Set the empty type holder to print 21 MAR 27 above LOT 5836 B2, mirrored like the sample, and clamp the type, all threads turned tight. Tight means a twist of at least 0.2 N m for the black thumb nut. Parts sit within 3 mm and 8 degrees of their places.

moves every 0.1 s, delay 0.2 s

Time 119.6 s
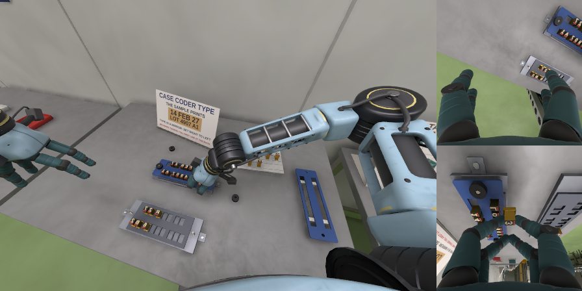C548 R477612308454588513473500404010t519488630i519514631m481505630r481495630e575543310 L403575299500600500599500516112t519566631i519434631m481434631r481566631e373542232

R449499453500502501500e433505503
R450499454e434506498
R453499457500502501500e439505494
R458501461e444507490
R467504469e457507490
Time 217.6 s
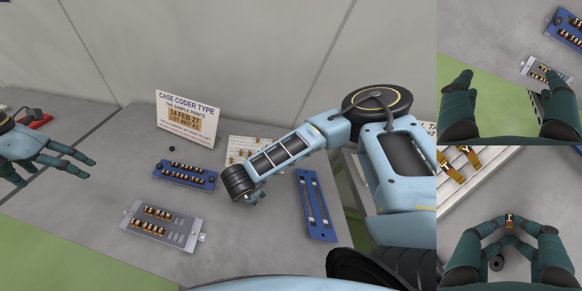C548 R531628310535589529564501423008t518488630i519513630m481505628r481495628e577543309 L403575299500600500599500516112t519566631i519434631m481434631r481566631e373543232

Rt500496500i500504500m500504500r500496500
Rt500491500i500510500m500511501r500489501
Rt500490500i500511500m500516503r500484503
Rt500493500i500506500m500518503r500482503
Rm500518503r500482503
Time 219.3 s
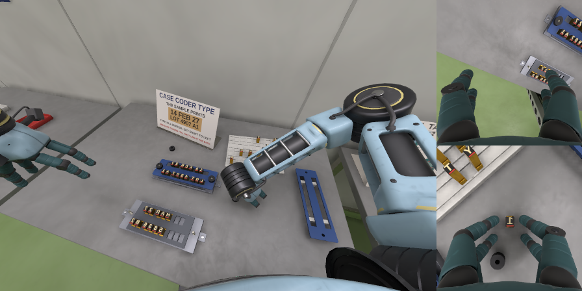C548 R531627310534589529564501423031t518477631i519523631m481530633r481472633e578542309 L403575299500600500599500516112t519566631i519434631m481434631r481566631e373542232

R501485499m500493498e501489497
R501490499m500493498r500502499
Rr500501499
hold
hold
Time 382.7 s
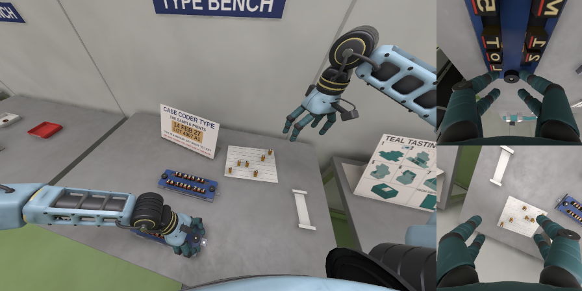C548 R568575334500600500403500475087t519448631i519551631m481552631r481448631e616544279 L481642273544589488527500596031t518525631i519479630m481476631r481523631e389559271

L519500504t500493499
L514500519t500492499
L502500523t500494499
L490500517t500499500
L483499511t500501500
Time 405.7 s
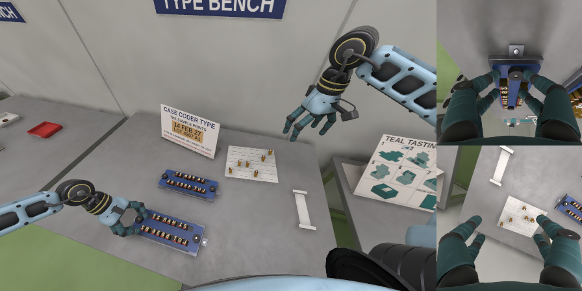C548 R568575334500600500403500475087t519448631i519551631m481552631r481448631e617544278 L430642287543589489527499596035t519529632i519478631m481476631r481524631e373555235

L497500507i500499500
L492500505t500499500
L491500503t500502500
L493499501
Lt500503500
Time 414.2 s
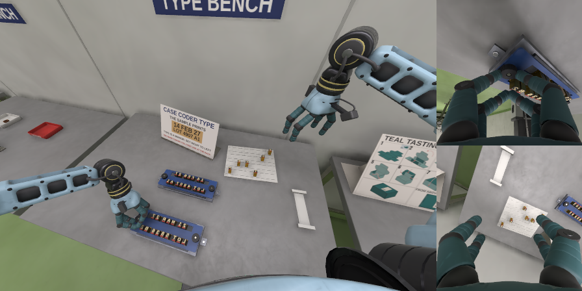C548 R568575335500600500403500475087t519448631i519551631m481552631r481448631e615544279 L427642289517589458592501540019t519517629i519482630m481495626r481505626e379555258

hold
L499500501t500483493i500528487m500518489r500481489
Lt500495498i500509497m500506497r500494497
L499499501t500501500i500499500m500499500r500501500
L499499500500499499500t500503500i500497500m500497500r500503500
L500498500500492499500t500504500i500496500m500496500r500504500
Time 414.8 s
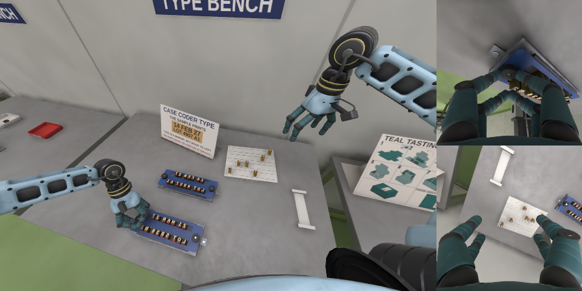C548 R568575335500600500403500475087t519448631i519551631m481552631r481448631e615544279 L427642289517589458592501539021t519517629i519481630m481494627r481505627e379555258

L500498500500484500500
L501498500500478500500
L501498499500476500500t500501501i500500501m500490503r500511503
L502499500501475500500t500502501i500500501m500488503r500513503
L502500500501475500500t500502501i500499500m500488503r500512503
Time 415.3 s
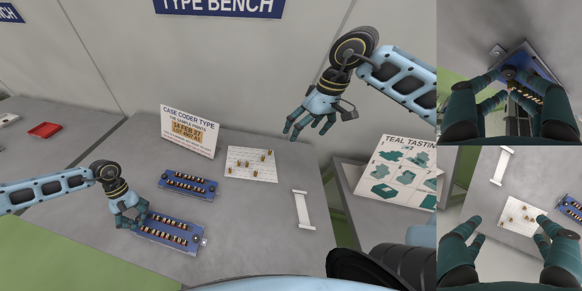C548 R568575334500600500403500475087t519448631i519551631m481552631r481448631e616544279 L428642289525589462583500555029t519522629i519477630m481490627r481510627e377555253

L502500501500475500500t500502501i500499500m500492502r500508502
L501500501500476500500r500505501
L501499500500483500500m500497501r500503501
hold
hold
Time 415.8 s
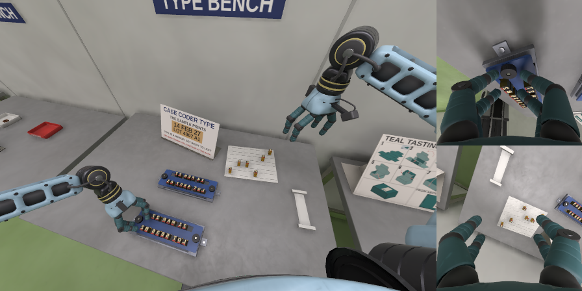C548 R568575334500600500403500475087t519448631i519551631m481552631r481448631e616544279 L429642290537589474558500581032t518524631i519476631m481477630r481523631e375555246

hold
hold
L500503499t500490500i500509500m500510500r500495500
L499504499
L499504499t500495500i500504500m500504500r500495500
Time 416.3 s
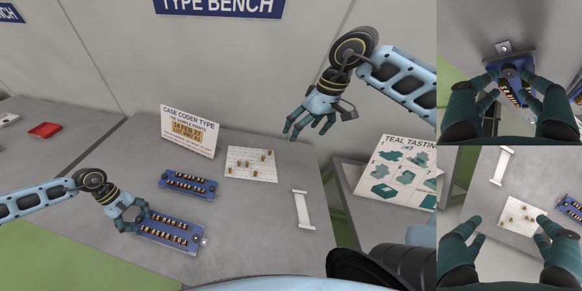C548 R568575334500600500403500475087t519448631i519551631m481552631r481448631e616544279 L429642290538589475554500584030t518523631i519477631m481477631r481524631e375556245

Lt500501500i500499500m500504500r500495500
Lr500495500
Lt500499500i500501500m500501500r500499500
Lt500489496i500516495m500514494r500486494
L499503499500501499500t500479491i500531486m500528485r500472485
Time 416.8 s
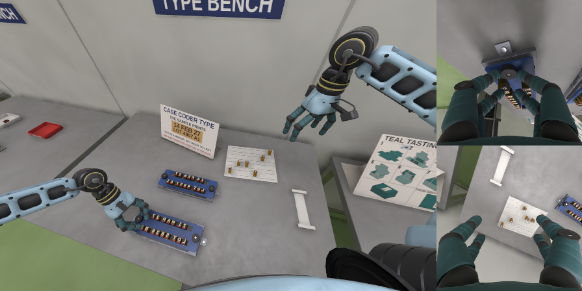C548 R568575335500600500403500475087t519448631i519551631m481552631r481448631e615544279 L429642290538589476554500584023t518519631i519480631m481485631r481517631e374556246

L499503498500508499500t500473486i500539477m500534477r500466478
L499503498500516500500t500475488i500536480m500523485r500477485
L498502498500522500500t500476489i500534482m500521487r500479487e506497519
L498502498500525500500t500477490m500520488r500480488
L497502498500526499500t500478490i500533483m500519488
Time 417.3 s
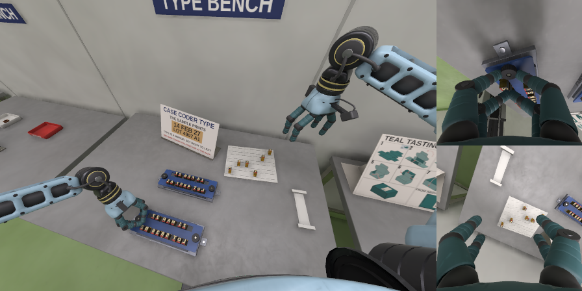C548 R568575335500600500403500475087t519448631i519551631m481552631r481448631e615544279 L428642290534589470565500576019t518517630i519481630m481496626r481506626e375556249

L497502498500527499500r500481489
L497502498500527499500t500479491i500532484m500518489r500482489
L497502498500525500500r500482490
L497502499501518500500t500480491i500531484m500517489
L498502499i500531485m500517490r500483490
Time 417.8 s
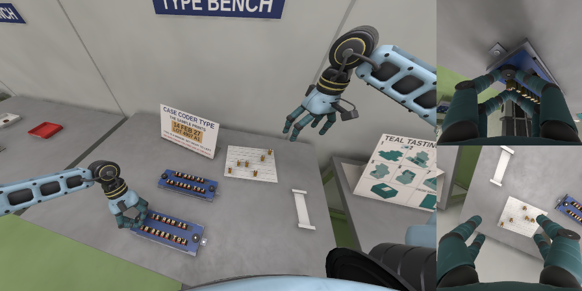C548 R568575335500600500403500475087t519448631i519551631m481552631r481448631e615544279 L427642289521589460588500547019t519516630i519481630m481496626r481506627e379555256

Lt499480492
hold
hold
hold
Lt500481492i500530485m500516490r500484491
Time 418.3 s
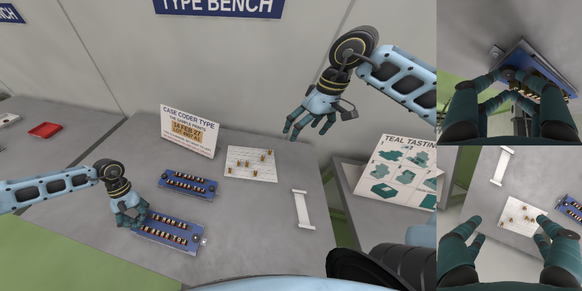C548 R568575335500600500403500475087t519448631i519551631m481552631r481448631e615544279 L427642289518589459592500540020t519516630i519481631m481496627r481506627e379555257

hold
Lt500482492m500515491
Lt500482493i501530486
Li501530486
Lt500486495i501523491m500512494r500488494
Lt500495498i500508497m500504498r500496498
Lt500501500i500499500m500499500r500501500
Lt500503500i500497500m500497500r500503500
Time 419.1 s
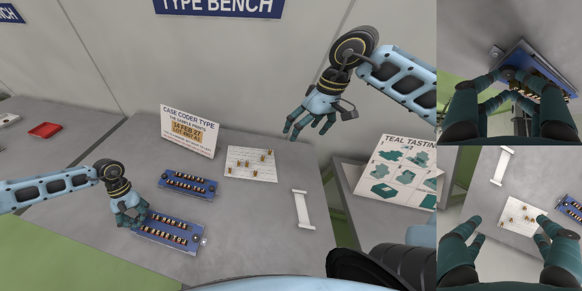C548 R568575335500600500403500475087t519448631i519551631m481552631r481448631e615544279 L427642289518589459592500540022t519517630i519479631m481495627r481507627e379555257

Lt500505500i500495500m500495500r500505500
Lt500508501i500493500m500487502r500512502
Lt500510501i500496500m500485503r500513503
Lt500510502i500499500m500487503r500511503
L500500499t500510502i500502500m500491502r500507502
L500493499r500504501
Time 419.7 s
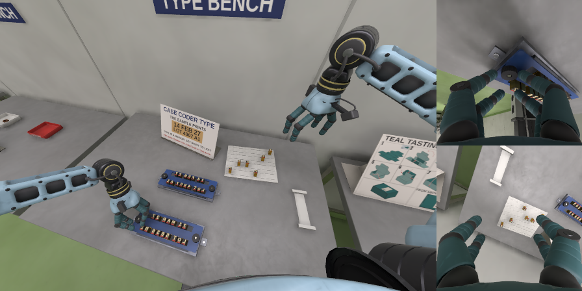C548 R568575335500600500403500475087t519448631i519551631m481552631r481448631e616544279 L427642289518589459592500540034t519524630i519473631m481481630r481520630e379555257

L501485498m500497501r500503501
L505481498499498500500t500497500
L510482496499494500500t500494499
L519487494500488500500
L527491493500482500500t500497500
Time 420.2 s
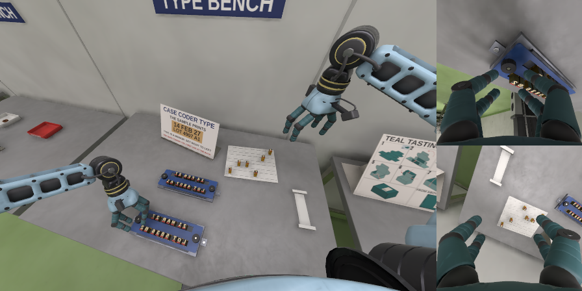C548 R568575334500600500403500475087t519448631i519551631m481552631r481448631e616544279 L429637288519589459591500542037t519528631i519475631m481476631r481524631e378553255

L532495492500479500500
L534497491500477499500
L535499490500476499500
L536499490500476499500e500499500
L536499491500476499500
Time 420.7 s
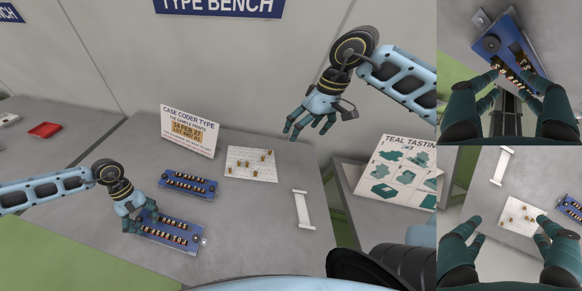C548 R568575334500600500403500475087t519448631i519551631m481552631r481448631e616544279 L442635285530589466575500566034t519525631i519475631m481475631r481524631e377554253

L535500492500476500500
L535500492500476500500
L534500491500476500500
L534500491500476499500
L534499491500476499500
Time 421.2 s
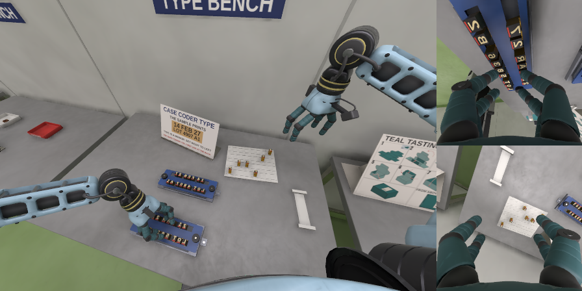C548 R568575334500600500403500475087t519448631i519551631m481552631r481448631e616544279 L457635282539590479547500588034t519525631i519475631m481475631r481524631e378554254

L535499491500477499500
L534499491500477499500
L534500491500476499500
L534500491500476499500e512508520
L532501492500477500500
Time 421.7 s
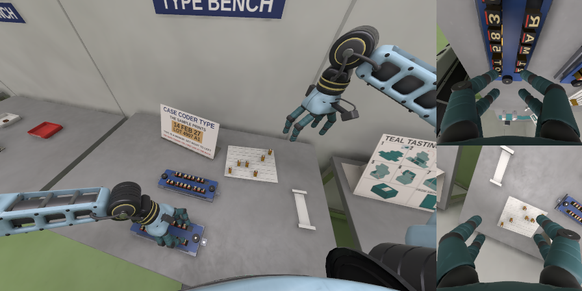C548 R568575334500600500403500475087t519448631i519551631m481552631r481448631e616544279 L471635279544589493515500599034t519525631i519475631m481475631r481524631e381556259

L529503492500479499500
L524506494500483499500
L517509495500487499500
L510513497
L504517498
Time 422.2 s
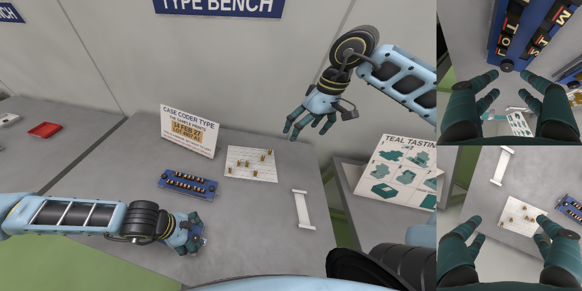C548 R568575334500600500403500475087t519448631i519551631m481552631r481448631e615544279 L483637277545589505487500599034t519525631i519475631m481475631r481524631e386562267

L501513499
L499507499501499500500
hold
hold
L500500499
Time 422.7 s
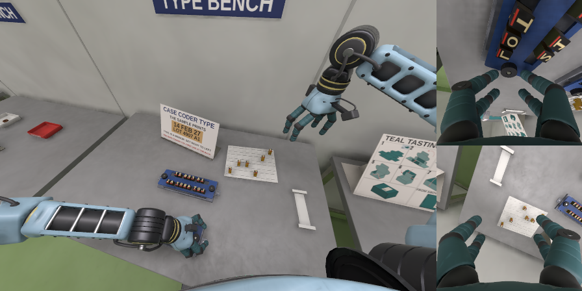C548 R568575334500600500403500475087t519448631i519551631m481552631r481448631e616544279 L484641277545589507484500599034t519525631i519475631m481475631r481524631e388566267

hold
L500501499t500495500i500510500m500510500r500495500
L499504499
L498505498t500494500i500505500m500505500r500495500
Lt500494500i500499500m500504500r500495500
Lt500499500r500495500
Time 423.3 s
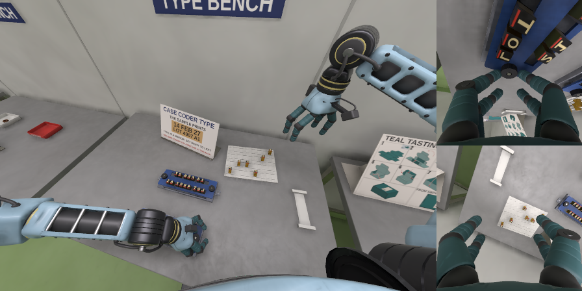C548 R568575335500600500403500475087t519448631i519551631m481552631r481448631e615544279 L484642277545589508484500599024t518521631i519481631m481483631r481520631e388567267

Lt500495498i500508498m500507498r500493498
Lt500485494i500524490m500521490r500480491
Lt500476489i500536481m500532481r500469482
L499503499500505500500t500476488i500536479m500529481r500472482e502494505
L499503498500513500500t501476489i500535481m500522486r500478487e503488509
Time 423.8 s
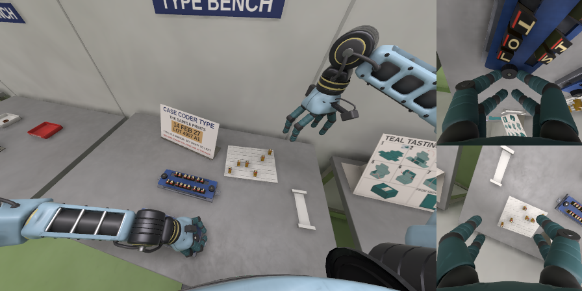C548 R568575335500600500403500475087t519448631i519551631m481552631r481448631e615544279 L484642277545589508484500599020t518518631i519482630m481494627r481508627e387567267

L499502498500520500500t501477490i500534482m500520487r500479488
L498502497500523500500t500478490r500480488
L498503497500525500500t499479491i500534482m500519488
L498503496501526500500i500534482r500481488
L497503496501526500500i500533483m500518489r500481489e512485515
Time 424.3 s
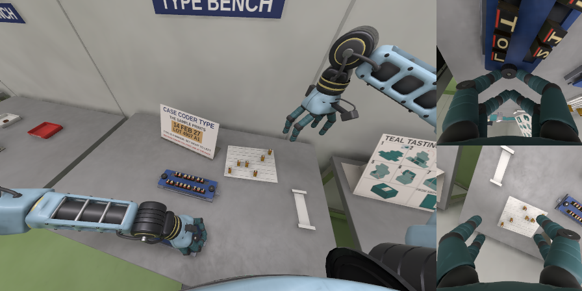C548 R568575335500600500403500475087t519448631i519551631m481552631r481448631e615544279 L484642276545589496508500600020t520517630i519482631m481496626r481506627e390561272

L495503498501526500500t500481492i500530484m500517490r500483490
L494503499500526500500
L493503499501526500500i500529485
L493503499501522500500m500516490
L493502501501514500500
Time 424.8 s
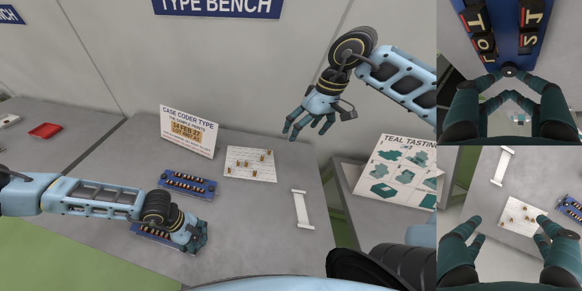C548 R568575335500600500403500475087t519448631i519551631m481552631r481448631e614544280 L484642274541589480543501590017t519517630i519484630m481496627r481506627e394557278

Lt500483493i500527486m500516491r500484491
Lt500484493i500526487m500515491r500485492
Lt500484494i500525488m500514493r500486493
Lt500485494i500524488m500513493r500487493
L492502504501501501500
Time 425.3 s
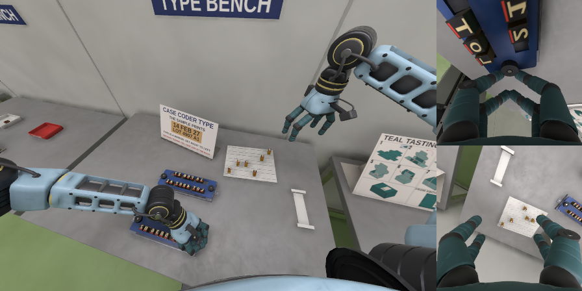C548 R567575335500600500403500475087t519448631i519551631m481552631r481448631e614544280 L484642274539589475554500584015t518516630i519485630m481496627r481507627e395557279

Lt500486494i500523489m500512493r500488493
Lr500488494
Lt500486495i500522490m500511494
Lr500489494
hold
Lt501490496i500516493m500508496r500492496
Lt500497499i500505498m500502499r500498499
Lt500501500i500499500m500499500r500501500
Lt500503500i500497500m500497500r500503500
Lt500504500i500495500m500493501r500506501
Lt501507500i500492500m500485502r500512502
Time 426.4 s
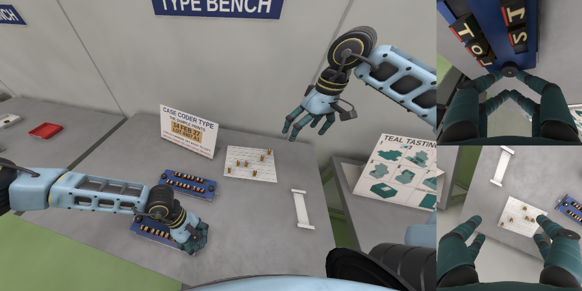C548 R568575335500600500403500475087t519448631i519551631m481552631r481448631e614544280 L483642274538589475554500584021t517519631i519482631m481494627r481508628e395556279

Lt501508500i500492501m500485503r500513503
L500502499t501508500i500492501m500487502r500511502
Lt501507500i500492501
Lt501505501m500496501r500504501
L499500498t501502501i500496501
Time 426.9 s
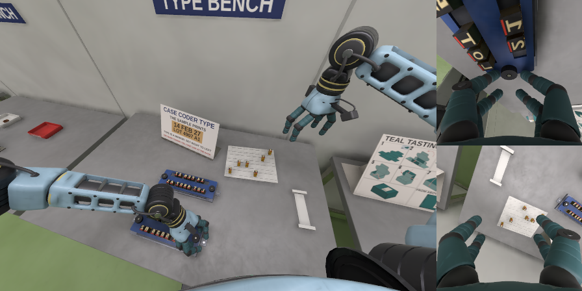C548 R568575335500600500403500475087t519448631i519551631m481552631r481448631e615544279 L483642274538589475554500584034t518527630i519477630m481479630r481522630e396556278

L499493498t500496500i500507499m500507499r500493499
L499482499t500488498i500518495m500517495r500483495
L500466499t500482495i500527490m500525490r500475490
L500454499500499500500t500500501i500495502m500493502r500507502
L500449499500497500500i500487504r500514504
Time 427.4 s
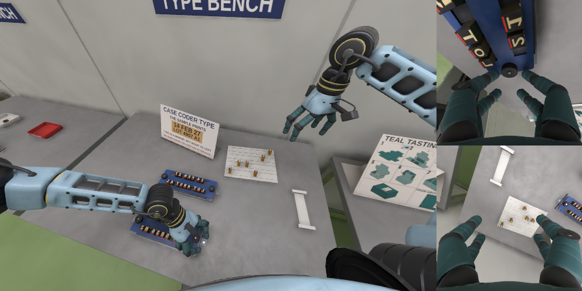C548 R568575334500600500403500475087t519448631i519551631m481552631r481448631e616544279 L483639274538589475554500584022t519522630i519484628m481485629r481515629e395553277

L500450499500495500500e489475488
L500458499500493500500m500491502e491477489
L500468499500491500500e493482490
L500481499499491499500r500502500e495490492
L500490499499493499500
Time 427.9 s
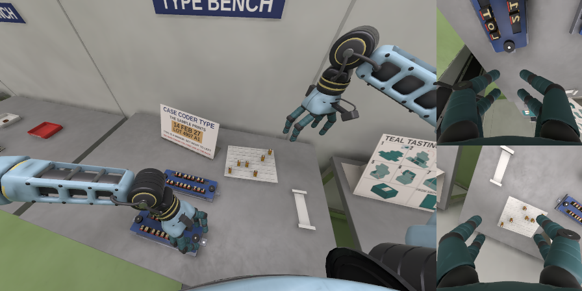C548 R568575334500600500403500475087t519448631i519551631m481552631r481448631e616544279 L484619274539589479549500587032t519525631i519476631m481476631r481524631e391543273

hold
L500498499500498500500
hold
hold
L499500499
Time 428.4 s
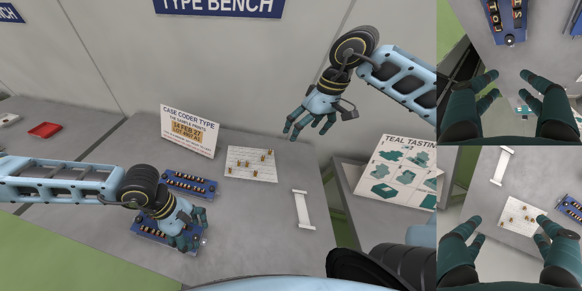C548 R568575334500600500403500475087t519448631i519551631m481552631r481448631e616544279 L484615274541589481542500591033t519525631i519475631m481475631r481525631e390542271

hold
hold
hold
hold
hold
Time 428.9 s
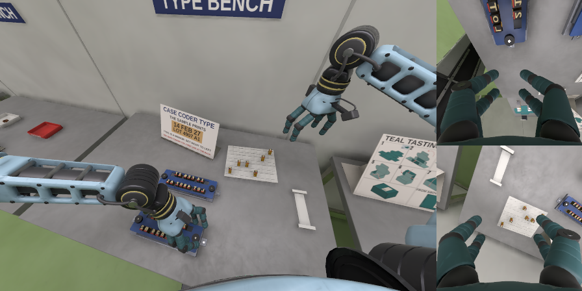C548 R568575334500600500403500475087t519448631i519551631m481552631r481448631e616544279 L484615274541589481541500591033t519525631i519475631m481475631r481525631e390542271

hold
hold
hold
hold
hold
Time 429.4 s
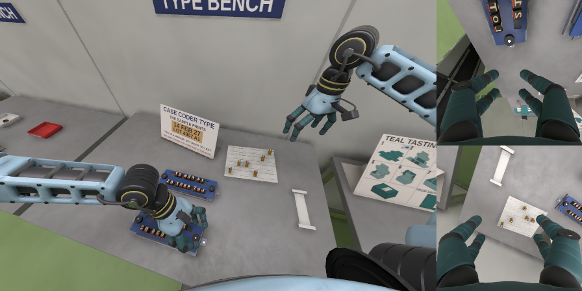C548 R568575334500600500403500475087t519448631i519551631m481552631r481448631e616544279 L484615275541589481541500591033t519525631i519475631m481475631r481525631e390542271

done
